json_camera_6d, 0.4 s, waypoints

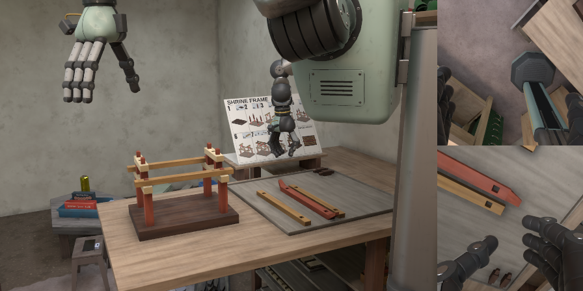R 254 25 1543, 10 96 28, -80 -9 59, 27, tips 0 -23 145, 23 23 147, 0 22 147, -23 22 147. L -207 -106 754, 3 97 24, 48 -23 85, 126, tips 0 76 145, 23 -74 147, 0 -74 147, -23 -74 147. Base. Camera 559, -3 -97 -24
{"right": {"position": [0.254, 0.025, 1.543], "rotation": [-0.589, 0.284, -0.757, -0.802, -0.085, 0.592], "gripper": 0.027, "thumb": [0.000, -0.023, 0.145], "index": [0.023, 0.023, 0.147], "middle": [0.000, 0.022, 0.147], "ring": [-0.023, 0.022, 0.147]}, "left": {"position": [-0.207, -0.106, 0.754], "rotation": [-0.878, -0.088, 0.471, 0.478, -0.227, 0.849], "gripper": 0.126, "thumb": [0.000, 0.076, 0.145], "index": [0.023, -0.074, 0.147], "middle": [0.000, -0.074, 0.147], "ring": [-0.023, -0.074, 0.147]}, "base": [0.000, 0.000, 0.000]}

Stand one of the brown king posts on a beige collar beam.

{"right": {"position": [0.370, 0.019, 1.629], "rotation": [-0.842, 0.267, -0.468, -0.521, -0.181, 0.834], "gripper": 0.028, "thumb": [0.000, -0.024, 0.145], "index": [0.023, 0.022, 0.146], "middle": [0.000, 0.022, 0.147], "ring": [-0.023, 0.022, 0.146]}, "left": {"position": [-0.207, -0.106, 0.755], "rotation": [-0.878, -0.087, 0.471, 0.478, -0.227, 0.849], "gripper": 0.126, "thumb": [0.000, 0.076, 0.145], "index": [0.023, -0.074, 0.147], "middle": [0.000, -0.074, 0.147], "ring": [-0.023, -0.074, 0.147]}, "base": [0.000, 0.000, 0.000]}
